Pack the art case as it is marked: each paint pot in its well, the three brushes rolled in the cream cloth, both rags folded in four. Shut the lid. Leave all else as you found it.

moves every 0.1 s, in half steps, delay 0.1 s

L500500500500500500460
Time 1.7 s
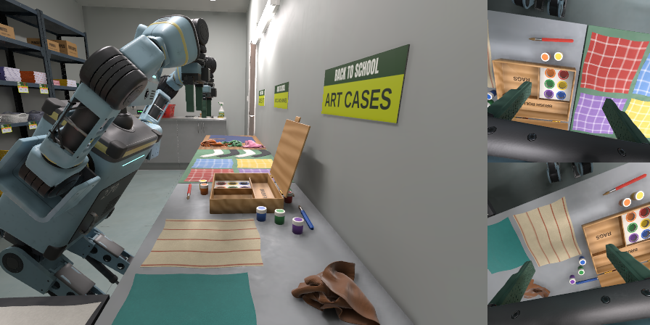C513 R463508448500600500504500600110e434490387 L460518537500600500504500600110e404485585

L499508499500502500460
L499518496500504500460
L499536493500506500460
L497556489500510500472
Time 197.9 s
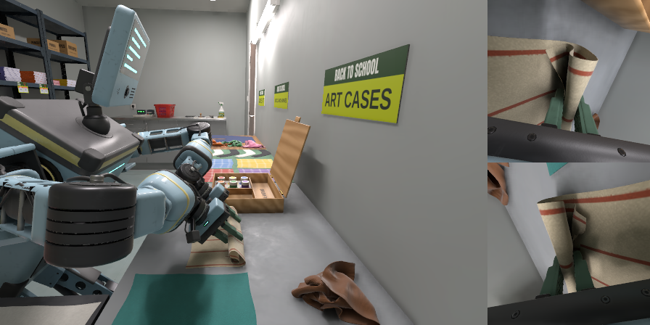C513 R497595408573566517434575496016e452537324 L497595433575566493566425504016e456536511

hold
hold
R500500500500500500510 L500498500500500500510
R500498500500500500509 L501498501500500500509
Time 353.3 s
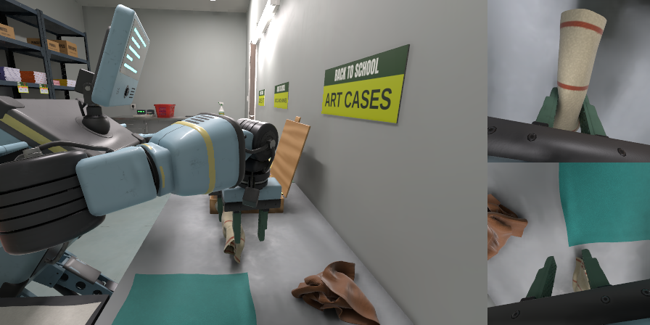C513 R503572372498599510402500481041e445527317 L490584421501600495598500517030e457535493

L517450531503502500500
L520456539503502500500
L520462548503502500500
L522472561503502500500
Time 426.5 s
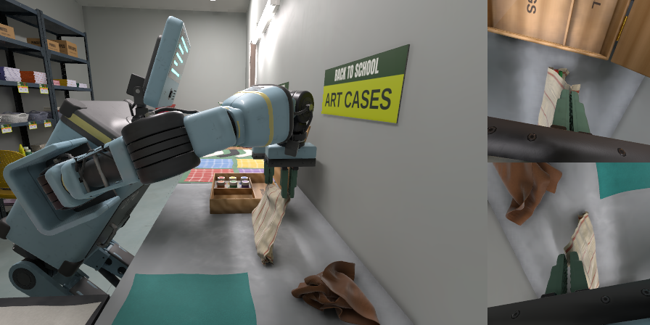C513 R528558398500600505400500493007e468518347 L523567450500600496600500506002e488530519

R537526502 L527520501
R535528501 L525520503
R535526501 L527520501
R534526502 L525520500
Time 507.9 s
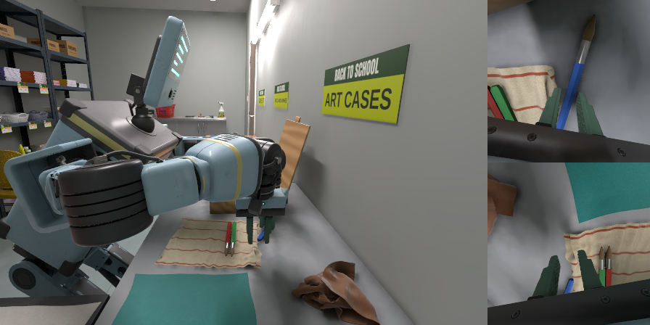C513 R509584389500599511400501493029e456532327 L521598433499600497592500461025e490545505

hold
hold
hold
L500500500500498500496
hold
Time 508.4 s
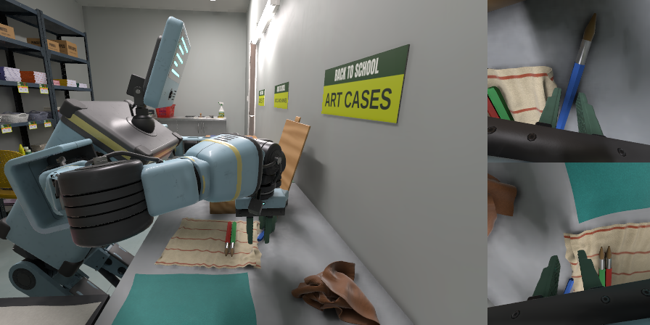C513 R509584389500599511400501493029e456532327 L521599433499600497592500461025e490546505

L500500500500500500496
L500500500500502500496
L500500500500500500496
L500500500500500500496
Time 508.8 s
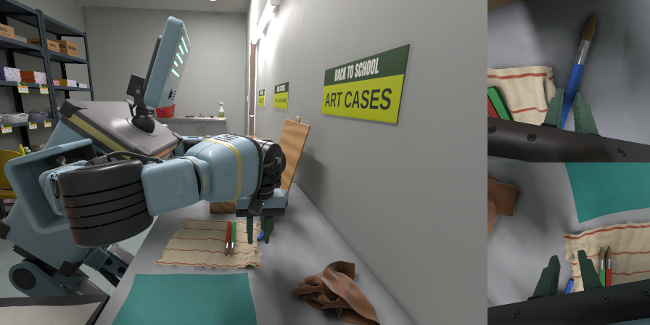C513 R509584389500599511400501493029e456532327 L521599433499600497592500461017e490546505

hold
L500500500500500500496
hold
L500500500500500500505
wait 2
L500494500
L500488500
L500480500
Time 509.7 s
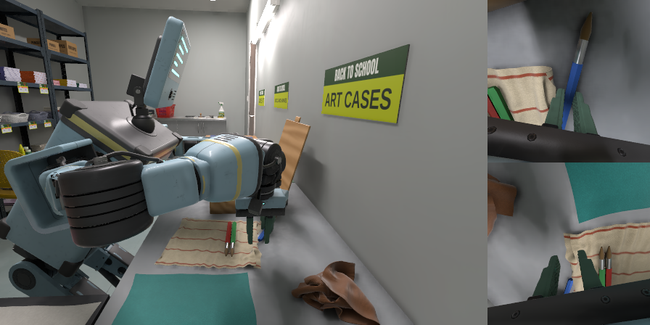C513 R509584389500599511400501493029e456532327 L521599433499600497592500461015e490545505

L499474499
L493472496500496500500
L483476489500492500500
L467484479500488500500
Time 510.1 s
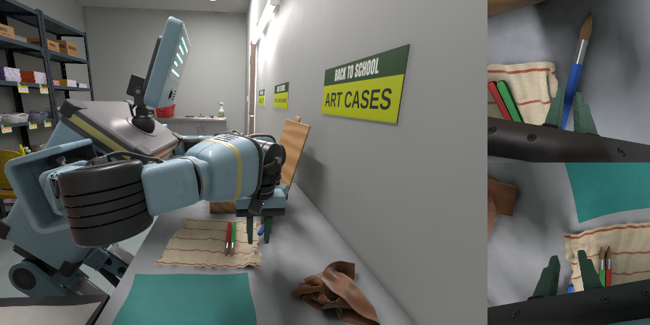C513 R509584389500599511400501493029e456532327 L520594432499600497593500462015e490543504

L454492472500482500500
L447496468500478500500e497490486
L446496470500478500500
L444496468500478500500
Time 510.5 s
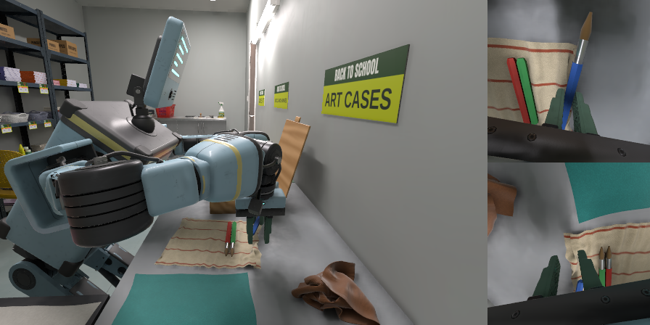C513 R509584389500599511400501493029e456531327 L509591426499600497597500476015e489541501

L444496465500478500500
L447496465500480500500
L450498468500480500500
L462502476499484501500
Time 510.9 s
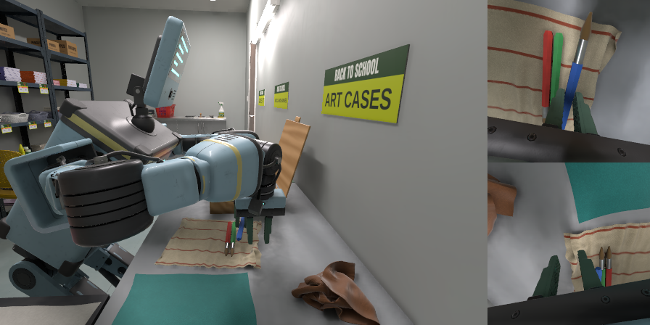C513 R509584389500599511400501493029e456532327 L499590419500600497600500490015e488540497

L473506485499490501500
L487512493500494500500
L494516497
L499514499e500502500
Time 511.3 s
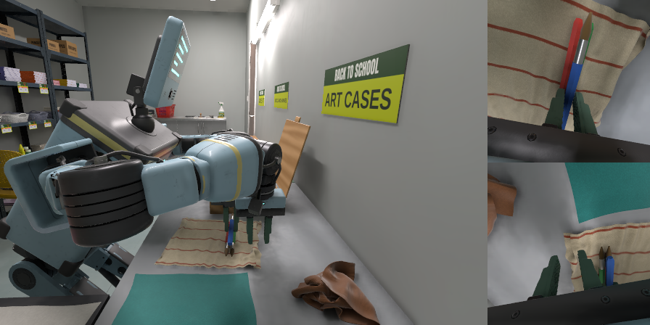C513 R509584389500599511400501493029e456531327 L493591415500600496600500500015e488541494

L500508500e500496503
hold
hold
hold
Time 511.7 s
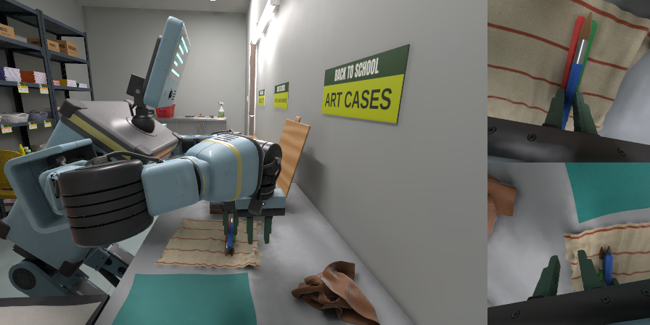C513 R509584389500599511400501493029e456532327 L492593415500600496600500500015e488541494

L501502499
L501504499
L500506500
L501506501
L501506501
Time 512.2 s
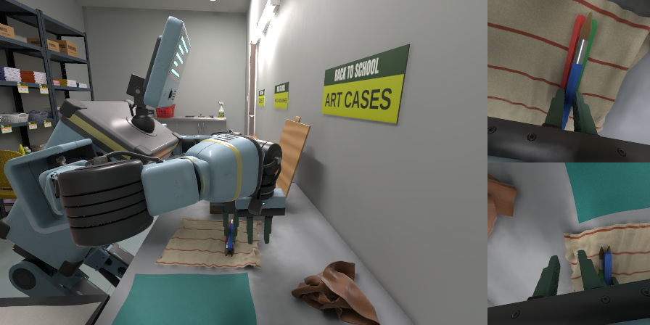C513 R509584389500599511400501493029e456532327 L492594415500600496600500500015e488541494

L500506500
L500504500
L500502500
L500502500
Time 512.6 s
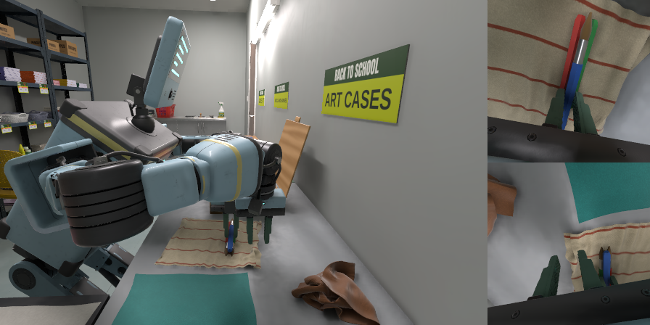C513 R509584389500599511400501493029e456532327 L493595415500600496600500500015e488542494

hold
L500500500
hold
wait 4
L500500500500500500510
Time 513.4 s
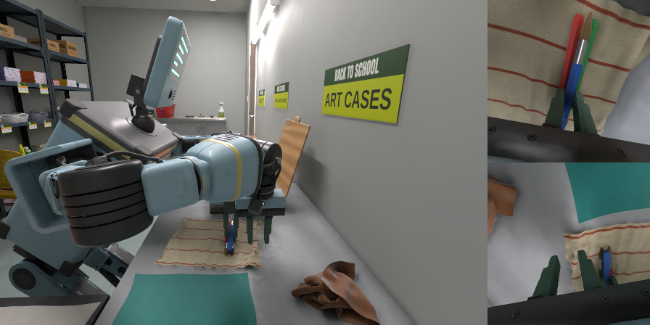C513 R509584389500599511400501493029e456532327 L493596415500600496600500500015e488542494

L500500500500500500508
hold
L500498500
L500492500
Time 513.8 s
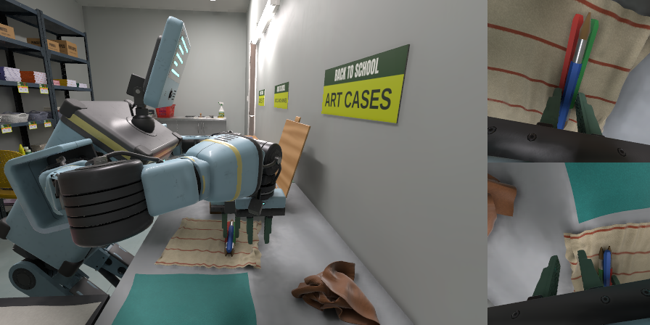C513 R509584389500599511400501493029e456532327 L493596415500600496600500500023e488542494

L500486500
L500480500500500500506
L503478503
L504478507
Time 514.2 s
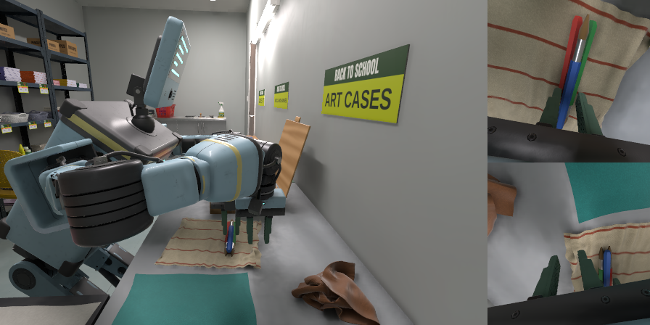C513 R509584389500599511400501493029e456532327 L493593415500600496600500500029e488541494

L513482521
L523486534500502500500
L529490542
L530490546499502499500
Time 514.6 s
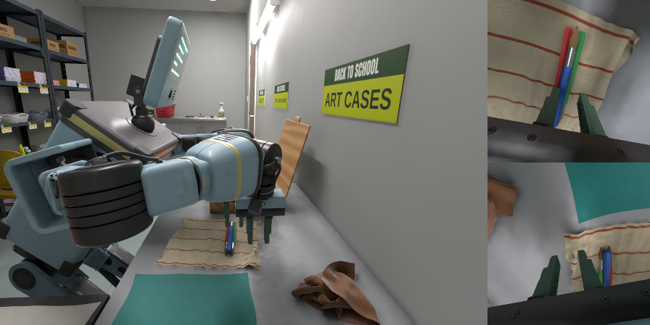C513 R509584389500599511400501493029e456532327 L495589420500600496600500499029e488539498

L532490548497502500500
L532492548499502501500e505494544
L530492546
L529490545500502500500
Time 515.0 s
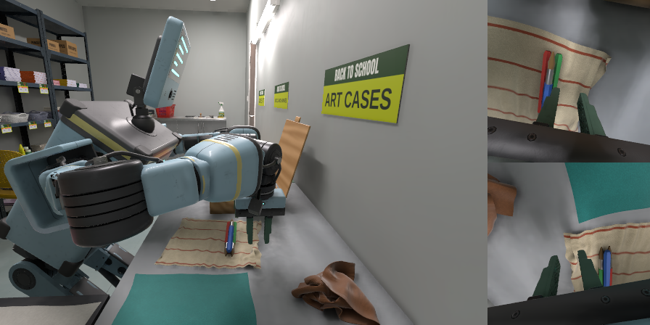C513 R509584389500599511400501493029e456532327 L502587430500600495600500498029e490539508

L524492538
L517496525
L510498513
L504500504
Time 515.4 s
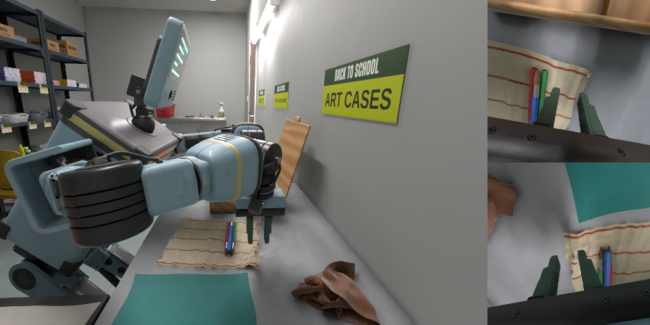C513 R509584389500599511400501493029e456532327 L508585438500600495600500497029e490538515

hold
hold
R499506504500502500500 L501506499
R497514509499504501500 L504512496
R495522514497504500500 L508520494500502500500
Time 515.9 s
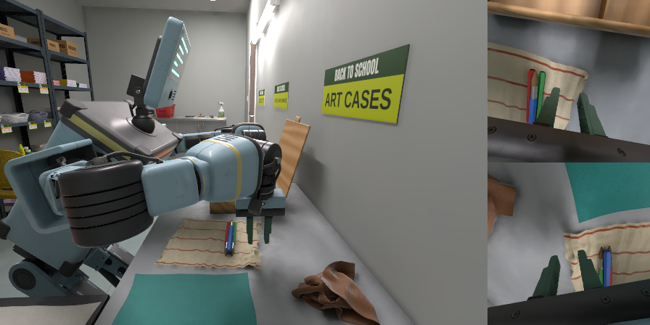C513 R509584390500599511400501494029e456532327 L508585439500600495600500497029e490539516

R495528520497506500500 L511524494
R495532520497506500500 L510526493
R495530517496506501500 L510526493
R496524510 L506524494
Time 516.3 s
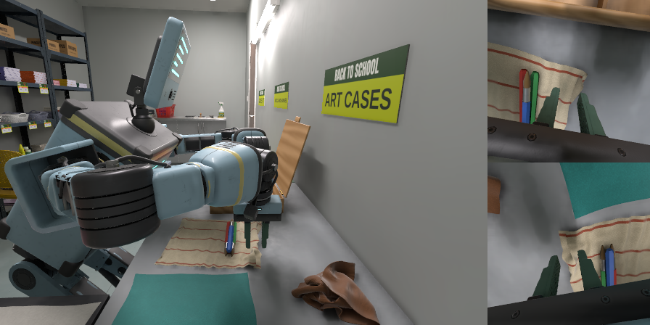C513 R508590393500600508400500498029e458534329 L510590437500600495600500496029e490542514

R497520506500502500500 L503520497
R499518501 L500516500
R500516500 L500516500
R500516500 L501516501
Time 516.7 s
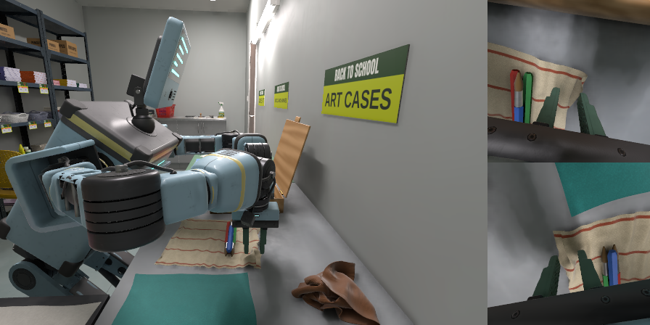C513 R507595395500600507400500500029e460535330 L511595437500600495600500496029e490544513

R500516500e501498501 L500516500e500502500
R500512500 L500512500
R500506500 L500506500
L500504500
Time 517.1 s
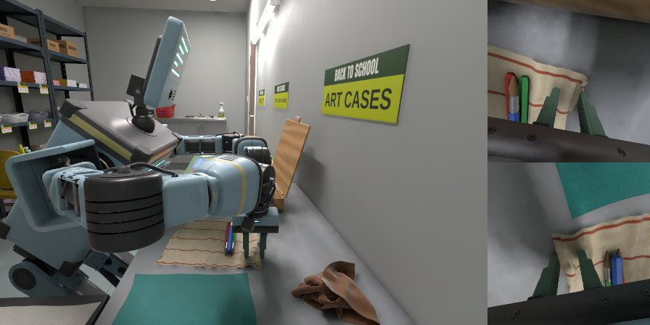C513 R507598395500600507400500500029e460536330 L511598437500600495600500496029e490545513

R500502500
hold
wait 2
R500502500 L500502500
R500504500 L500504500
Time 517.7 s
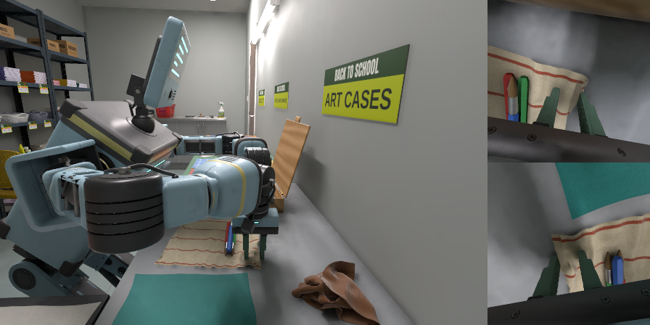C513 R507599395500600507400500500029e460536330 L511599437500600495600500496029e490545513

R500506500 L500506500
R500508500500500500493 L500506500499500501494
R500506500 L500506500
R500508500 L500506500500500500497
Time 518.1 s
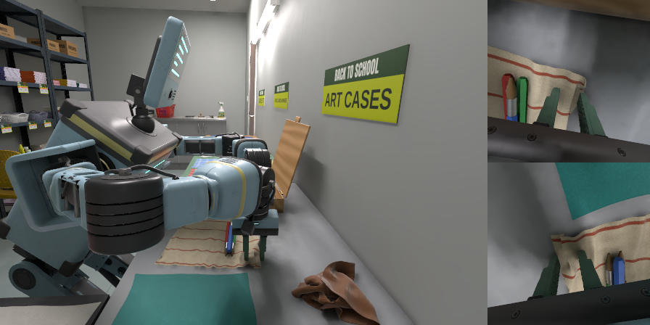C513 R507599395500600507400500500027e460536330 L511600437500600495600500496023e490546514

hold
R500506500500500500493 L500508500500500500495
L500506500
hold
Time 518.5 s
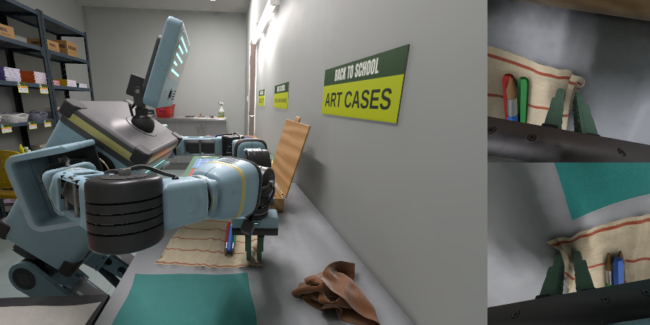C513 R507599395500600507400500500015e460537330 L511600437500600494600499496015e490546514

hold
R500506500500500500493 L500506500501500501493
R500506500500500500493 L500506500501500501493
R501506499500500500495
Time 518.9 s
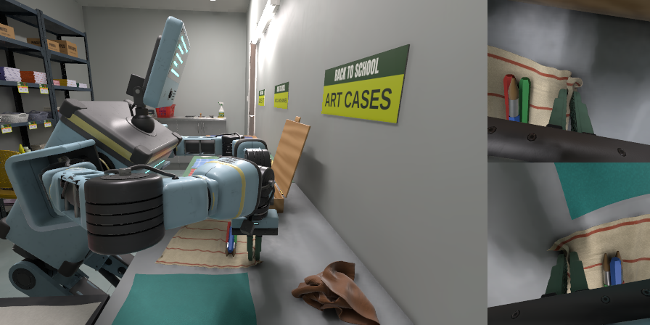C513 R507599395500600507400500500007e460537330 L511600437500600495600500496008e490546514

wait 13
R501508499
hold
R501506499
hold
hold
hold
hold
hold
hold
hold
R500508500
hold
R501506499
hold
hold
hold
hold
hold
R500508500
hold
R501506499
hold
hold
hold
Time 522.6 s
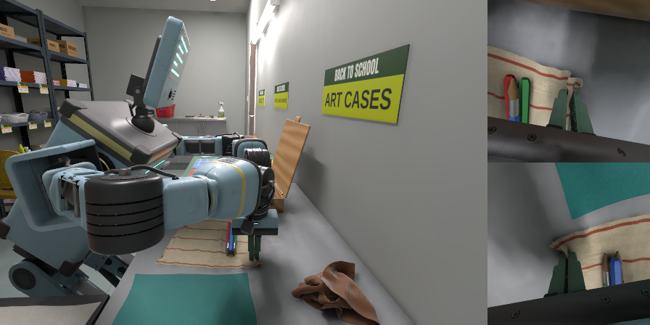C513 R507599395500600507400500500002e460537330 L511600437500600495600500496008e490546513

hold
R500508500
hold
R500506500
hold
L500508500
L500506500
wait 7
R503504500 L501504501
R504502499 L503502500
R510498498 L507498501
R514496500 L510494501499498501500
R516496501 L513496501
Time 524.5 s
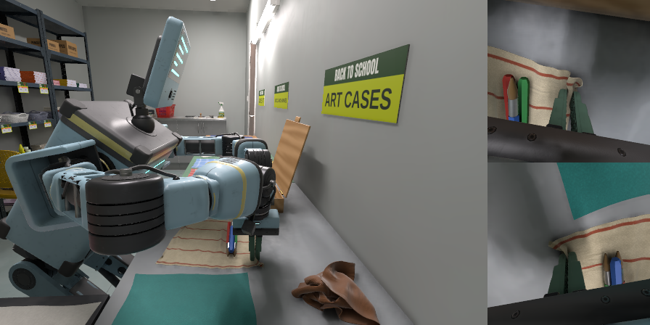C513 R508599395500600507400500500002e460537330 L512600437500600495600500496008e490546513

R518498501500498500500 L514498503499498499500
R521500501 L516500501500498500500
R521500501 L517500503500496500500
R521498501500498500500 L516500501
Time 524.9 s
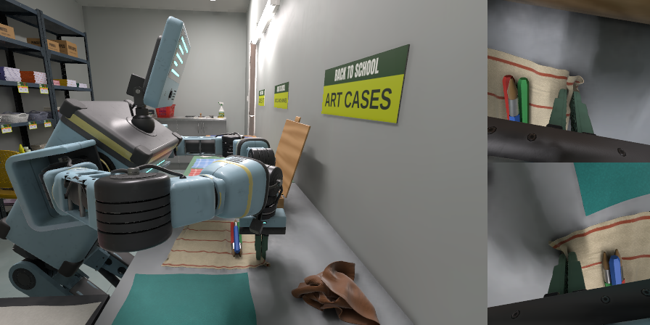C513 R512599395500600507400500499002e462537332 L515599437499600494600500498008e490546513

R521498501 L517498503
R521500501500498500500 L516500501500498500500
R520502503 L516500501
R520500503 L516500501500498500500
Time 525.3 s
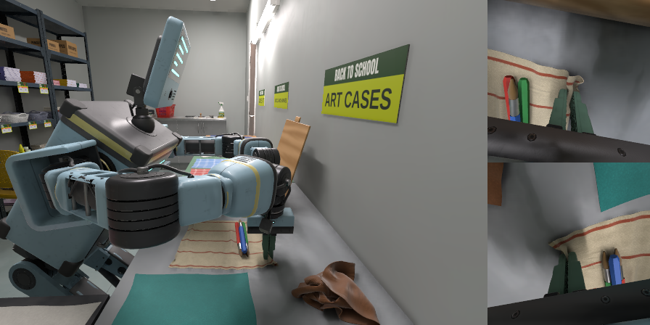C513 R517598396499600507400500498002e465537335 L518599438500600494600500500008e490546512

R520500500500498500500 L517500500500496500500
R520500500 L517500500
R520500503499498499500 L516500501500498500500
R520500503499498499500e510496513 L516500501
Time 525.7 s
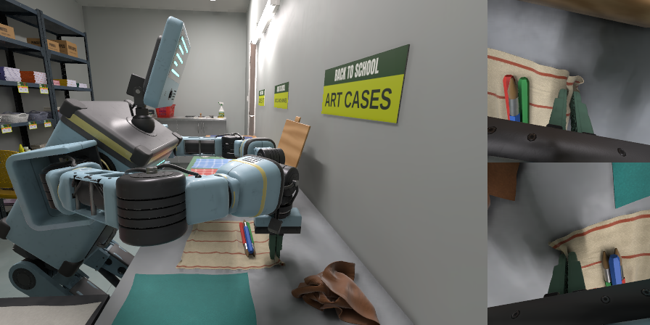C513 R521599396499600507400499497002e467538337 L522599438499600494600501501008e490546511

R518500501e509494511 L514500503500498500500e500494494
R514500500 L510498501
R511496500 L507496499
L501506501500498500500
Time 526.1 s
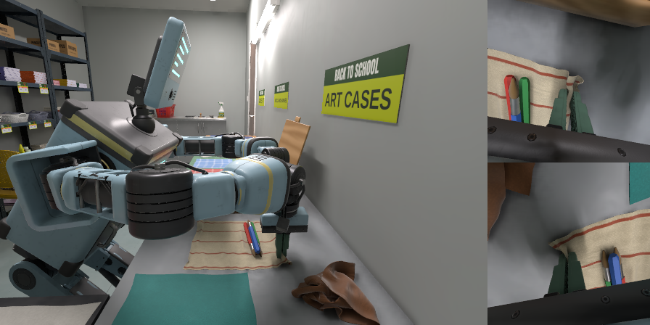C513 R525598396500600507400500496002e469537340 L525598438500600494600500503008e490545510

R501500501500498500500
R500500500
hold
hold
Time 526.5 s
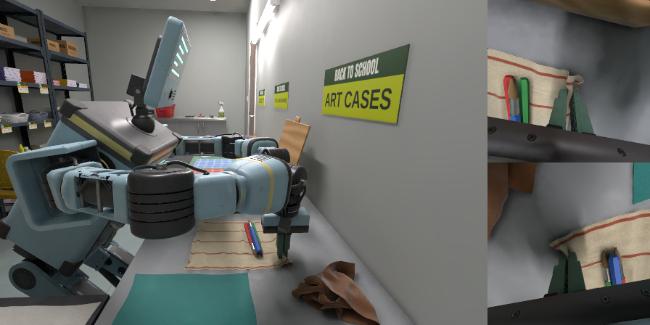C513 R525598396499600507400500495002e469537340 L525599438500600494600500504008e490546510

hold
R499496501501500499500 L499496499500500497500
R497492500501500496500 L496492499501502496500
R496486499500500492500 L494484500501502493500
R493482499500500492500 L492480500501500490500
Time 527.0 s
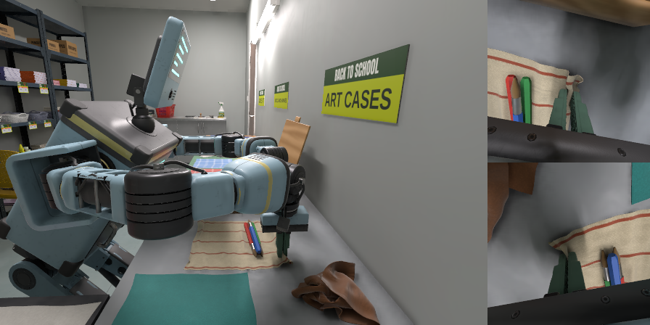C513 R525597396502600507400502495002e468537340 L525597438502600495600498503008e490545510

R489478500500500489500 L489476500501500487500
R487478499500500486500 L486478500501500487500
R487480499501500484500 L483480500500500486500
R486484500501500484500 L482480499500500483500
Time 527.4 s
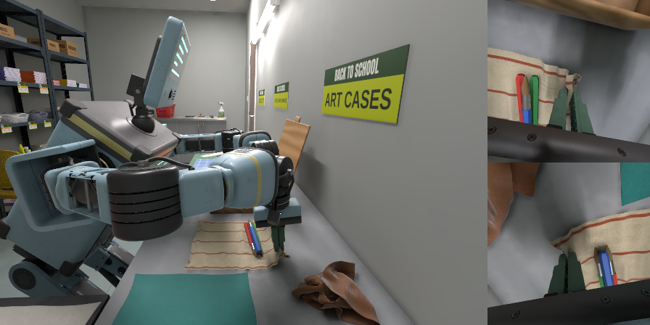C513 R523593396511599507401512495002e465535336 L522592438512599495599489503008e490542513

R483484500501500484500 L482482499500500483500
R482486499501500484500 L479486499500500483500
R480488500501500482500e474490478 L477488497501500482500
R480490500501500482500 L477490497501500482500
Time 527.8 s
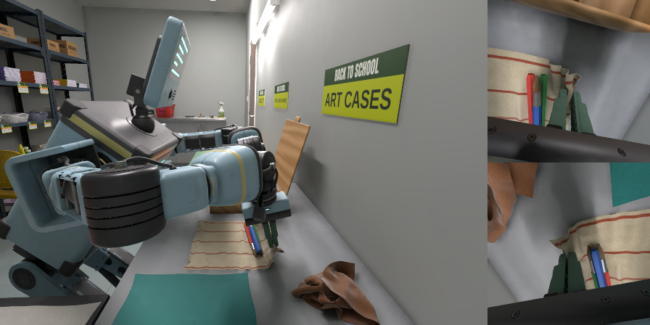C513 R519590396524597508403524495002e460534330 L518589438525597495597475503008e490538516

R480492497501500482500 L477492500501500482500
R482494499501500482500 L480494500501500482500
R486496500500500486500 L484498499500500486500e497484500
R490498499500500492500 L490500499500500492500
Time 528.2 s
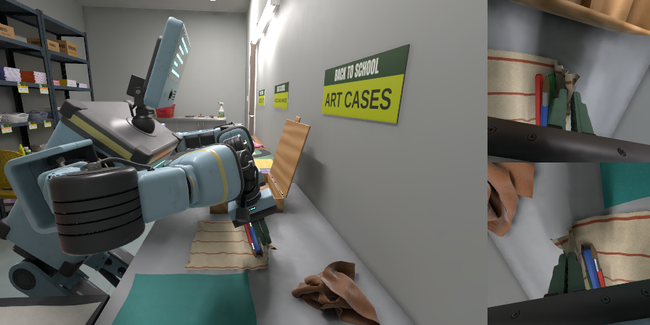C513 R515588396537592509408538496002e454533325 L513587438538592496592462502008e490535517

R494500500501500496500 L494500500
hold
L500498500500500500500
hold
R500500500499500499500 L500500500
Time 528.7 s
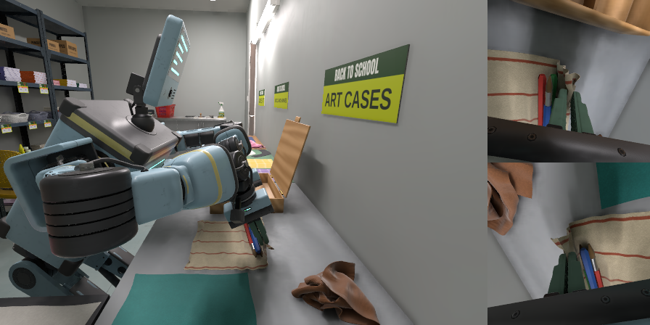C513 R514588396540591510409540496002e452533324 L512587437541591496591459503008e489534516

R499500499499500496500 L499502499500500497500
R496502499500500494500 L496502499500500494500
R493502499501500490500 L489502500500500489500
R490502499500500486500 L486502500501500484500
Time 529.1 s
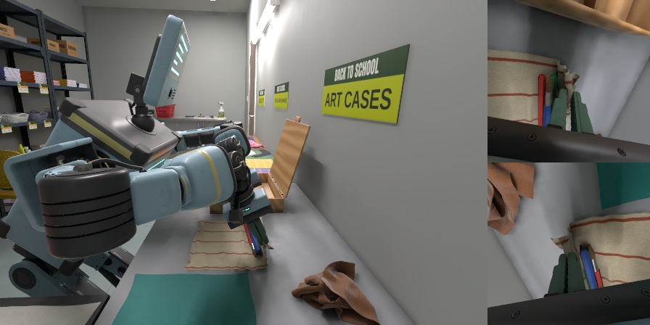C513 R513588395542590509410543496002e452533323 L511587437543590496591458503008e489534516

R487504499500500483500 L486504500500500483500
R484504499500500483500 L486506500500500483500
R487506499500500483500 L484506499501500482500
R489506500500500486500 L484506499501500482500
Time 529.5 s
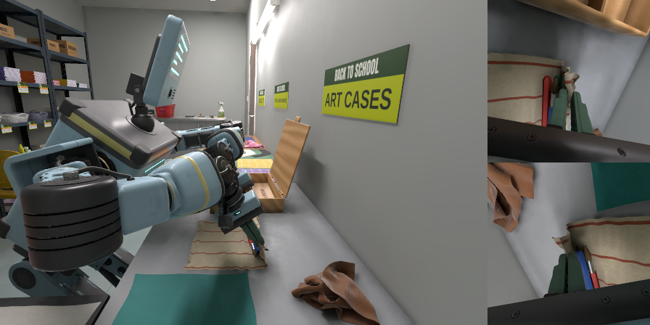C513 R511589395553584509415553496002e448535321 L508588437554584496584447502008e489533515

R489506500501500487500 L487508499500500483500
R490504499501500487500 L489508500500498483500
R493502499500500489500 L489506500501500487500
R494502500 L493504499501500493500
